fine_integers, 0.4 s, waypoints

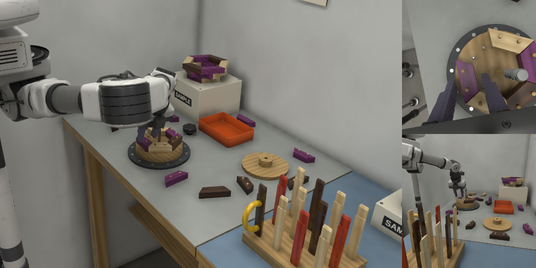R 578 1 941, 1 39 -92, 100 -2 0, 37. Base. Camera -29 -1026 1587, 55 69 -47, 80 -60 5
57823,97,94142,-20165,-19855,-4124,3739,0,0,0

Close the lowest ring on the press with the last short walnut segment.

62054,-7590,97613,-22388,-20445,-1838,5039,-3,2,0
